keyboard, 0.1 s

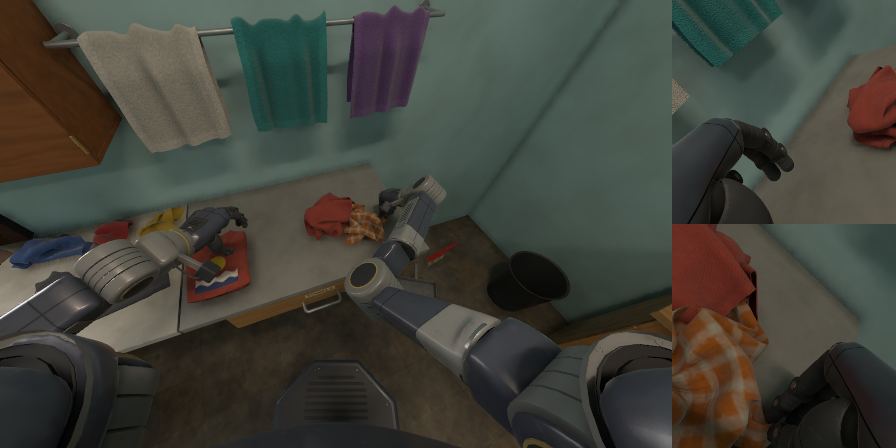R 174 610 521, -1 100 2, -42 -2 91, 0, tips 14 41 124, 22 52 126, 4 45 124, -13 47 122, -27 49 109. L -242 445 309, 9 94 33, -24 34 -91, 52, tips 15 -13 124, 23 -80 125, 6 -80 126, -10 -40 66, -22 -39 60. Base. Head 0 52. Camera 1407, 0 79 62, 100 0 0

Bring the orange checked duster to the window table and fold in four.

R> d6 r5 s1
